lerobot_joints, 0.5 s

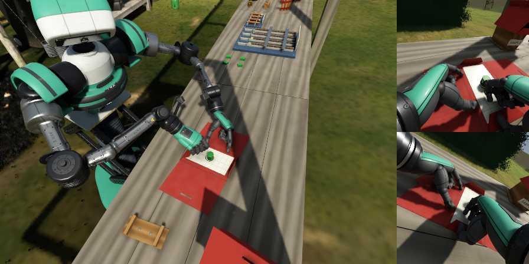R joints 81 31 -82 111 33 -77 84, 530 19 826, 7 17 -98, 100 1 8, 13, tips 17 27 107, 18 66 107, 6 43 74, -9 40 66, -21 39 59. L joints 64 51 -64 101 61 -35 63, 596 71 830, 1 -69 -73, -100 0 -1, 53, tips 24 -2 125, 20 -96 126, 6 -44 67, -9 -41 59, -21 -40 54. Torso joints 178. Base. Camera 840 -454 1537, -36 57 -74, 86 51 -3
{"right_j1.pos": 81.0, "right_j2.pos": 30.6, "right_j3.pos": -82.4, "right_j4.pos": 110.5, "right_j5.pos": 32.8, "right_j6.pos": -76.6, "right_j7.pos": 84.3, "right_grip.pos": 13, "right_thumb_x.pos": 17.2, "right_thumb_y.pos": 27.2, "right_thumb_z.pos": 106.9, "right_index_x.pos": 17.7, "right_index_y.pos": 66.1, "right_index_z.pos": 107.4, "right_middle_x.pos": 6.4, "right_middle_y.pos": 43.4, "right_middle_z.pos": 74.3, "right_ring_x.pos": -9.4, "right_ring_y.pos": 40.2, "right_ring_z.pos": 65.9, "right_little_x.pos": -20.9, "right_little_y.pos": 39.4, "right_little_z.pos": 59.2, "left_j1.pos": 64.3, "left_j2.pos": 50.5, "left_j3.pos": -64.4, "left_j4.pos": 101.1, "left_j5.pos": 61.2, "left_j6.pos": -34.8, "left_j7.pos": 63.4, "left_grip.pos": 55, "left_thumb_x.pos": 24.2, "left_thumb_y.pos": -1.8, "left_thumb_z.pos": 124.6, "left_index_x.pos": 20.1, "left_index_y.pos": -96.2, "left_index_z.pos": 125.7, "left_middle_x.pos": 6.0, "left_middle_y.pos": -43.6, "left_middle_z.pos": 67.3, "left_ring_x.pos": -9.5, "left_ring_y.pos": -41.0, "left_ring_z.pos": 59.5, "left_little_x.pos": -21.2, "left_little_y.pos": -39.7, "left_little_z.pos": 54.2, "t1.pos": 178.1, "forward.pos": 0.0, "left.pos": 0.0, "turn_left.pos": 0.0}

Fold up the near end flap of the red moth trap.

{"right_j1.pos": 82.7, "right_j2.pos": 31.4, "right_j3.pos": -80.0, "right_j4.pos": 113.5, "right_j5.pos": 35.5, "right_j6.pos": -79.9, "right_j7.pos": 83.7, "right_grip.pos": 15, "right_thumb_x.pos": 16.1, "right_thumb_y.pos": 24.8, "right_thumb_z.pos": 106.3, "right_index_x.pos": 16.7, "right_index_y.pos": 69.1, "right_index_z.pos": 107.4, "right_middle_x.pos": 6.3, "right_middle_y.pos": 43.5, "right_middle_z.pos": 73.7, "right_ring_x.pos": -9.5, "right_ring_y.pos": 40.2, "right_ring_z.pos": 66.0, "right_little_x.pos": -21.4, "right_little_y.pos": 39.7, "right_little_z.pos": 59.2, "left_j1.pos": 65.6, "left_j2.pos": 49.9, "left_j3.pos": -63.7, "left_j4.pos": 102.8, "left_j5.pos": 58.9, "left_j6.pos": -39.0, "left_j7.pos": 66.1, "left_grip.pos": 67, "left_thumb_x.pos": 14.8, "left_thumb_y.pos": 7.6, "left_thumb_z.pos": 124.6, "left_index_x.pos": 15.0, "left_index_y.pos": -101.3, "left_index_z.pos": 125.5, "left_middle_x.pos": 6.0, "left_middle_y.pos": -43.7, "left_middle_z.pos": 74.3, "left_ring_x.pos": -10.1, "left_ring_y.pos": -40.4, "left_ring_z.pos": 66.1, "left_little_x.pos": -21.3, "left_little_y.pos": -39.9, "left_little_z.pos": 57.0, "t1.pos": 177.9, "forward.pos": 0.1, "left.pos": -0.1, "turn_left.pos": 0.0}
